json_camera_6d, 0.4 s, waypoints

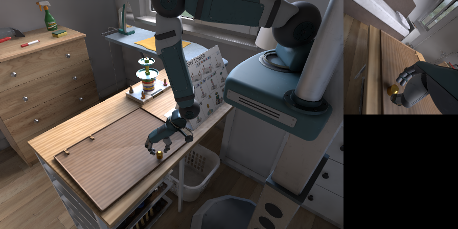R -50 147 904, 0 73 69, -100 5 -6, 32, tips 15 23 124, 23 70 125, 7 70 125. Base. Camera 1534, 0 -79 -61
{"arm": {"position": [-0.050, 0.147, 0.904], "rotation": [0.078, 0.686, -0.724, -0.997, 0.055, -0.056], "gripper": 0.032, "thumb": [0.015, 0.023, 0.124], "index": [0.023, 0.070, 0.125], "middle": [0.007, 0.070, 0.125]}, "base": [0.000, 0.000, 0.000]}

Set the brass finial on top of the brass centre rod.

{"arm": {"position": [-0.049, 0.163, 0.917], "rotation": [0.078, 0.686, -0.724, -0.997, 0.054, -0.057], "gripper": 0.032, "thumb": [0.015, 0.023, 0.124], "index": [0.023, 0.070, 0.125], "middle": [0.007, 0.070, 0.125]}, "base": [0.000, 0.000, 0.000]}
